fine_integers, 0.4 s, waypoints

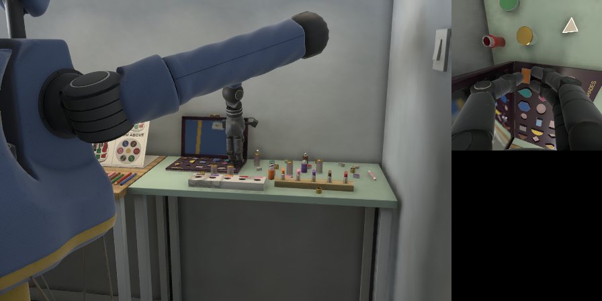R 839 -144 35, 26 7 -96, -92 -27 -27, 12, tips 0 -18 176, 15 17 178, -15 16 178. Base. Camera -599 -966 459, 83 51 -24, 52 -86 -1
83944,-14398,3514,-23390,17450,-2398,1190,0,-1778,17628,1517,1686,17801,-1517,1639,17807,0,0,0

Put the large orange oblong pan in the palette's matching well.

82935,-14624,6484,-23389,17449,-2408,1306,0,-1791,17626,1517,1639,17833,-1517,1791,17806,-1,6,-1
